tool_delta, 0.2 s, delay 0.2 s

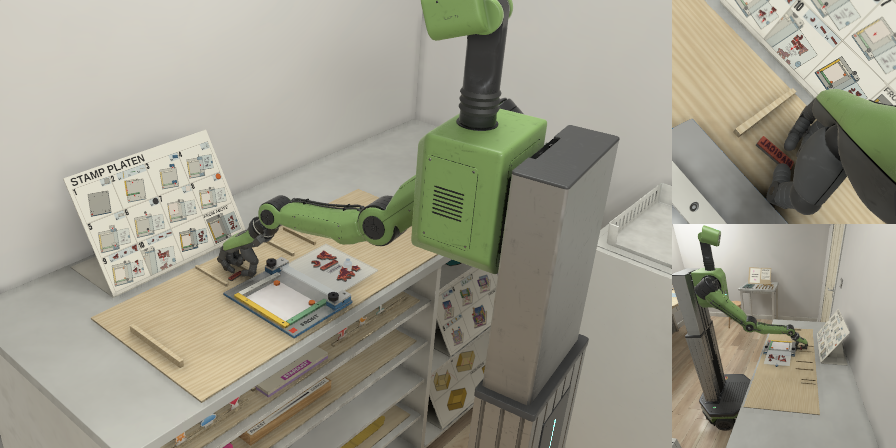R -225 1063 1634, 0 100 -1, -90 1 43, 9, tips 18 30 106, 18 64 108, 7 43 74, -10 40 66. Base. Camera 1067, 1 49 87, 100 -2 0

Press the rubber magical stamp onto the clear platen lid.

R500499503500500500498t500502500i500498500m500500501r500500500 B500500500
